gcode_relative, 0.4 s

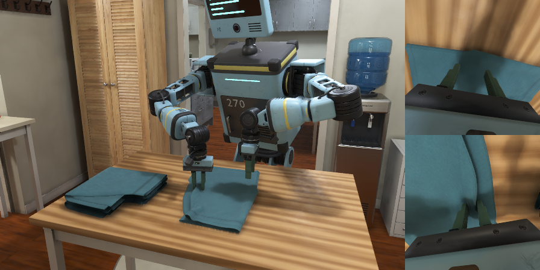R 470 -5 16, -1 0 -100, 46 -89 -1, 22. L 377 168 84, 0 1 -100, 96 28 0, 57. Base. Camera 1382 670 551, -78 -56 -28, -58 81 -1

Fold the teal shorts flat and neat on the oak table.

T1 G91 G1 X-1.9 Y3.5 Z0.1 A0.1 B-0.1 C0.0 S13.7
